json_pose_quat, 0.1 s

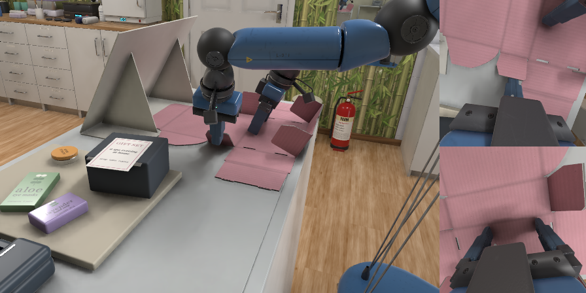R 559 51 19, 35 -1 -94, -3 -100 0, 94. L 612 249 48, 9 -31 -95, -100 -2 -8, 0. Base. Camera 378 936 381, 28 -85 -44, -94 -33 3
{"right": {"position": [0.559, 0.051, 0.019], "rotation": [0.002, 0.984, -0.013, 0.179], "gripper": 0.094}, "left": {"position": [0.612, 0.249, 0.048], "rotation": [0.081, 0.701, -0.694, 0.141], "gripper": 0.000}, "base": [0.000, 0.000, 0.000]}

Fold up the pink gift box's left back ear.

{"right": {"position": [0.559, 0.049, 0.003], "rotation": [0.003, 0.985, -0.011, 0.173]}, "left": {"position": [0.616, 0.227, 0.057], "rotation": [0.113, 0.688, -0.708, 0.111]}}
